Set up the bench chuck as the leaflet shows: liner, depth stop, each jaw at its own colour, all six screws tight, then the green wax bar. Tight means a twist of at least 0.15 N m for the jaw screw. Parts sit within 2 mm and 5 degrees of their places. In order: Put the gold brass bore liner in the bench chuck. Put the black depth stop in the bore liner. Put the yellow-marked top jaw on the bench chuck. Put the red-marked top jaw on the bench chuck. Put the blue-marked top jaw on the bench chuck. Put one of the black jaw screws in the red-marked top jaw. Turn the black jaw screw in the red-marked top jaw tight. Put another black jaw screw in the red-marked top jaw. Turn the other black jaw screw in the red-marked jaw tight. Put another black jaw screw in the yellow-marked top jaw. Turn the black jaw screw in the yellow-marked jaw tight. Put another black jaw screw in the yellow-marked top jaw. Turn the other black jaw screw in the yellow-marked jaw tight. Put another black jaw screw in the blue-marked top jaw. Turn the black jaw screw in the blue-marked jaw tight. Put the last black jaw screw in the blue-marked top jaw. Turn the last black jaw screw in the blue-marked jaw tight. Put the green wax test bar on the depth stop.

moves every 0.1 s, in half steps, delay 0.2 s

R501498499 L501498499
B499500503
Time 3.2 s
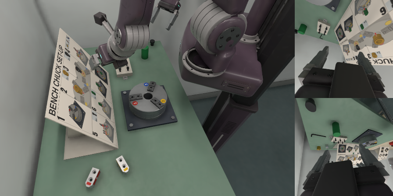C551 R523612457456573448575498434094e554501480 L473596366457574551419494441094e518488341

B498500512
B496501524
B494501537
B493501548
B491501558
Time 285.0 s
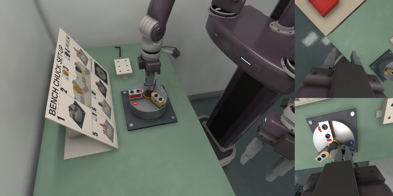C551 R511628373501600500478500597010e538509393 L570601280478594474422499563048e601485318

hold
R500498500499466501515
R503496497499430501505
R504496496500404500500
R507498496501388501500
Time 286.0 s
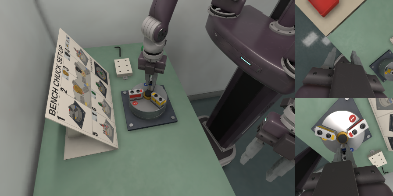C551 R513627371501600501400501501015e539509392 L570601280478594474422499563048e601485318

R509500506500388500500
R504500504499428501500
R503500503499474501500
R503498503500496500500
hold
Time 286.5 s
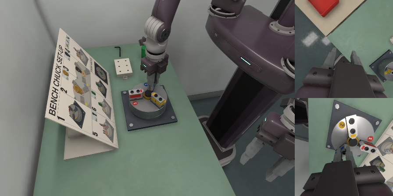C551 R514628372500600500427500432015e540509392 L570601280478594474422499563048e601485318

hold
R497498500500534500484
R496498499499570499500
R493498499499596499500
R492498500500612500500
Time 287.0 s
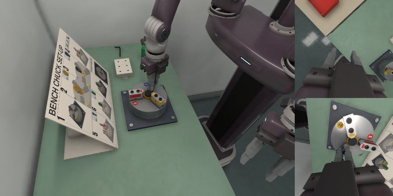C551 R514628371501600500412501452010e539509392 L570601280478594474422499563048e601485318

R490500502501620501500
R492500503500620500500
R492498506500620500500
R493498507500620500500
R494498509500622500500
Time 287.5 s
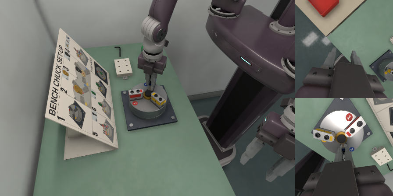C551 R512628372501600500416501555010e538509393 L570601280478594474422499563048e601485318

R494498509501614501500
R496498507501570501500
R499498504500524500500
R499498501499504501500
hold
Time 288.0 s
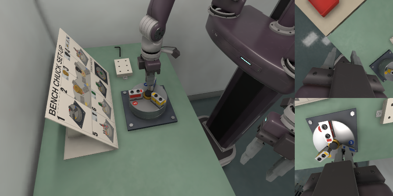C551 R511628373501600500478500597010e537509393 L570601280478594474422499563048e601485318

hold
R500498500500466500515
R501496496499430501505
R504496496499402501500
R508498497500386500500
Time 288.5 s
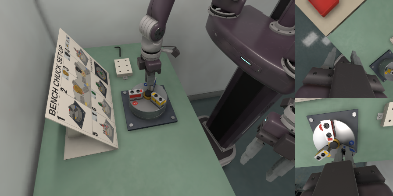C551 R511628372501600500456501590016e538509393 L570601280478594474422499563048e601485318

R510498496501380501500
R511498497499378501500
R511498500499380501500
R510500504500378500500
R510500504500380500500
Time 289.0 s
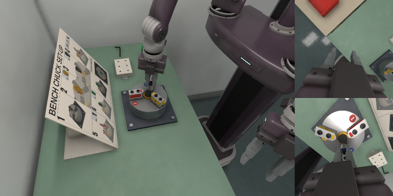C551 R513627371501600500400501502015e539509392 L570601280478594474422499563048e601485318

R509500506500386500500
R504500504499430501500
R503500503499476501500
R501498501500496500500
hold
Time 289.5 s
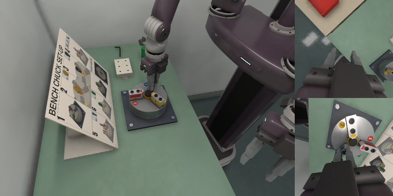C551 R514628372501600500427500432015e540509393 L570601280478594474422499563048e601485318

hold
R499498501500534500484
R497498500500570500500
R493498499500596500500
R493498499500614500500
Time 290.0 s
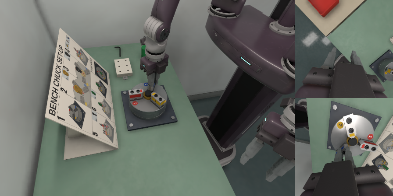C551 R514628372501600500413501451011e539509392 L570601280478594474422499563048e601485318

R492500500500620500500
R492500503500622500500
R492498506500622500500
R493498507501618501500
R494498509501620501500
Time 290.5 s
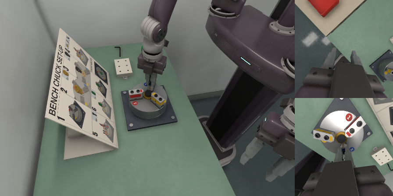C551 R512628371502600500411501546010e538509392 L570601280478594474422499563048e601485318

R496498510500612500500
R499498507499572501500
R499498504501526501500
R501498501500500500500
hold
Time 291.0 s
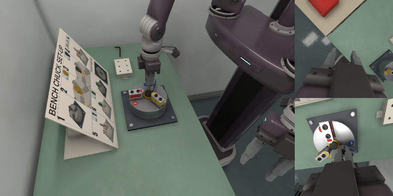C551 R511628373501600500477500597011e538509393 L570601280478594474422499563048e601485318

hold
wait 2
R501498501500496500514
R503498500500468500504
R504496499500434500500
R507498496499408501500
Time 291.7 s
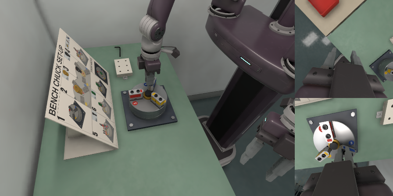C551 R511628373501600500474500597011e538509393 L570601280478594474422499563048e601485318

R507498496499394501500
R508500497500388500500
R510500498500386500500
R511500500500384500500
R510500501499392501500
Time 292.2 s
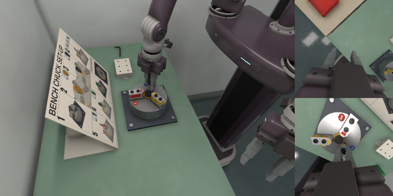C551 R512628371501600500407501536015e539509392 L570601280478594474422499563048e601485318

R506500503499432501500
R503500503
hold
hold
R499498501500520500485
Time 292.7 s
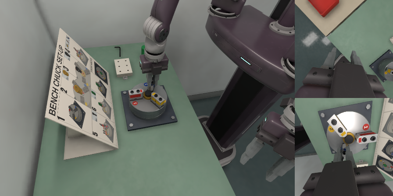C551 R514628371501600500403501474015e539509392 L570601280478594474422499563048e601485318

R497498500500540500500
R497498500500550500500
R496498501500550500500
R497498503500550500500
R497498503500550500500
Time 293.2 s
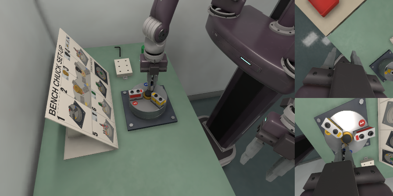C551 R513628371501600500400501498011e539509392 L570601280478594474422499563048e601485318

R497498503500550500500
R501498501500500500500
hold
hold
hold
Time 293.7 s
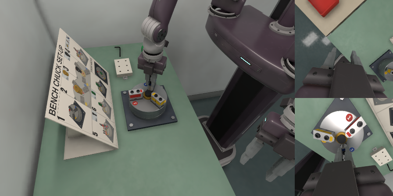C551 R512628371501600500405501530011e539509392 L570601280478594474422499563048e601485318

hold
R501498504500502500500
R500498503500516500500
R499498504500530500500
R499498504500538500500
R499498504500536500500
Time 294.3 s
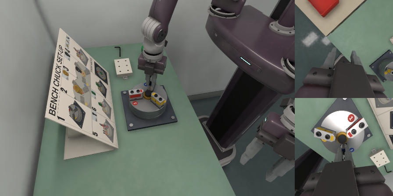C551 R512628371501600500406501535011e538509392 L570601280478594474422499563048e601484318

R499498504500524500500
hold
hold
hold
hold
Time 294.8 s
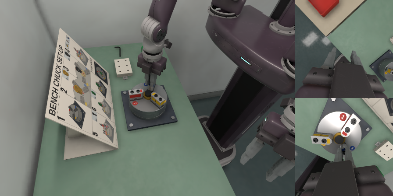C551 R512628371501600500414501551011e538509393 L570601280478594474422499563048e601485318

R500498503500500500540
R500498503500500500540
R501498501500500500540
R501500501500500500513
hold
R503498503
R503490503
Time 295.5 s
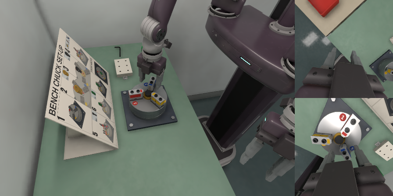C551 R512628371501600500414501551064e538510393 L570601280478594474422499563048e601485318

R501478504499502501500
R499468518497508503500
R499462544496516504500
R498468571496526507500
R497480595494536509500
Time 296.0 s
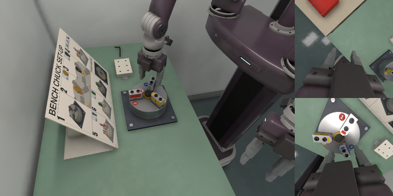C551 R512623374499600499416500555064e540504397 L570602280478594474422499563048e601485318

R494494606493542510500
R494502612493548513500
R494508612493552516500
R494508612493554518500e519504569 Le500500500
R494508615493556518500e547520575
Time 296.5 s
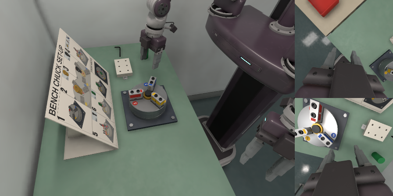C551 R510620399489599494442498581064e541498414 L570602280478594474422499563048e601485318

R495510622493558518500
R495508613494552517500e557530559
R495508593496540513500
R496508581499534510500
R498508579500532508500
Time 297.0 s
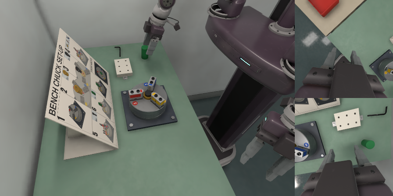C551 R508623426471596498487498599064e555505429 L570601281478594474422499563048e601485318

R497510586499534510500
R498516593499538510500
R499520583500534508500e473516538
R501524565501526507500e466516534
R502526538501516504500e468518524
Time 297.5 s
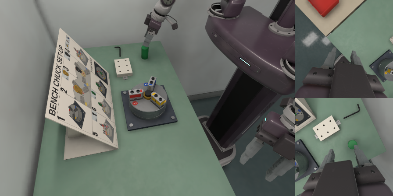C551 R507625444465593506515500599064e554507436 L570601280478594474422499563048e601485318

R500524514
R501516504
hold
hold
hold
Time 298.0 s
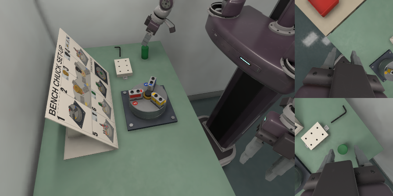C551 R507632452463592510528500596064e547512441 L570601281478594474422499563048e601484318

hold
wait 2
R500498500
R499498499
hold
hold
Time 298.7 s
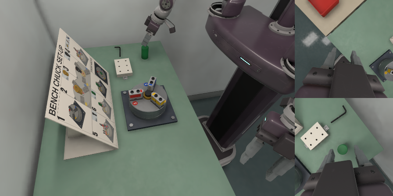C551 R507632452463592511528500596064e547512441 L570601281478594474422499563048e601484318

hold
R501510496500498500500
R501520493500496500500
R500532492500496500500
R500542492500496500500
R501544493
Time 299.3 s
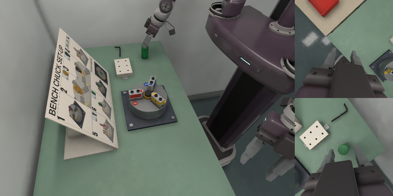C551 R506636451463592510526500597064e545515441 L570601281478594474422499563048e601484318

R503538497
R503526500
R503516500
R500506500
hold
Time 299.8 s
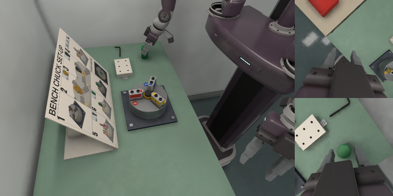C551 R506645450463592510525500597064e540523441 L570601281478594474422499563048e601484318

R503500500
hold
hold
hold
R501498501500500500493
hold
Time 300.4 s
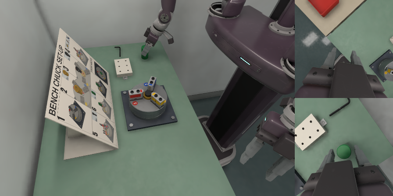C551 R507645450463592510525500597064e540524441 L570601281478594474422499563048e601484318

R500498500499500501493
hold
R501498501500500500493
hold
R501498499500500500493
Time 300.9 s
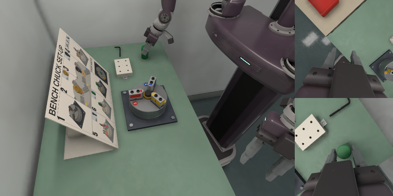C551 R506645450462592509525500597043e540523442 L570601281478594474422499563048e601484318

R501500499
R503500500500500500493
hold
R501492501
R500478500
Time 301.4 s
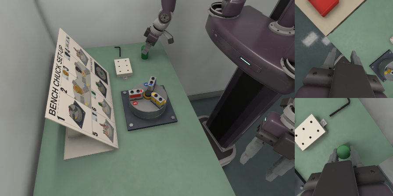C551 R506645450462592509525500597039e540523442 L570601280478594474422499563048e601484318

R500458494500498500500
R503438483500494500500
R504424462500486500500
R502422438500478500500
R501430417500470500500e518436456
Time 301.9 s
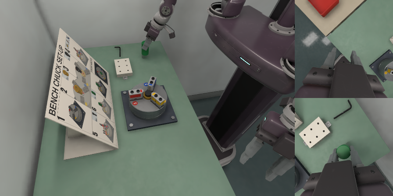C551 R507633446462592508520500598039e546512438 L570601281478594473422500563048e601484318

R502442401499464501500
R503454391497460500500
R503464388497458500500
R505466387497458500500
R506466385497460500500
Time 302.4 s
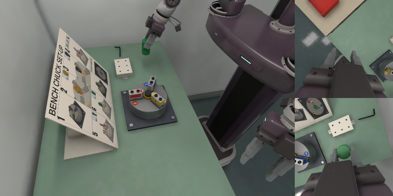C551 R507619424461592497492499600039e552501429 L570601280478594474422500563048e601484318

R507466384499460499500
R507468384499462499500
R507468384499464501500
R509470383499466501500
R512476383497468500500
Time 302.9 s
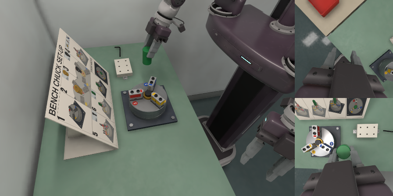C551 R508610392465592483455500589039e558495417 L570601280478594474422500563048e601484318

R512484385497470500500e464480431
R512500399497476500500e461490431 Le504502501
R509522422497482500500
R509532450497488500500
R507526476499494501500
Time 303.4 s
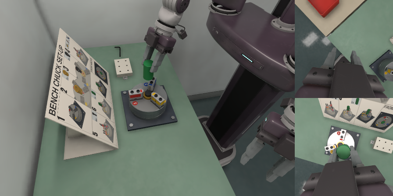C551 R510609367471592475436500576039e553495403 L570602280478594474422500563048e601485318

R504522493
R503514500
R501506501
hold
hold
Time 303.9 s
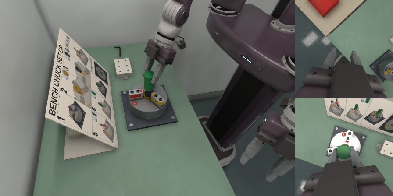C551 R510614364471592474433500575039e551498399 L570601280478594474422499563048e601484318

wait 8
R503498503
hold
hold
hold
R501500501
R500504500
R500508500
R501510501
R501510501
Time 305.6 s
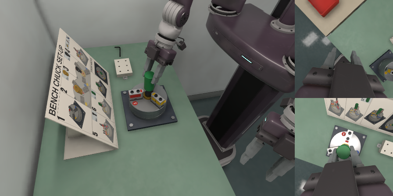C551 R510615364471592474434500575039e550499399 L570601280478594474422499563048e601484318

R501508501
R501508501
R501510501
R501510501
R500508503
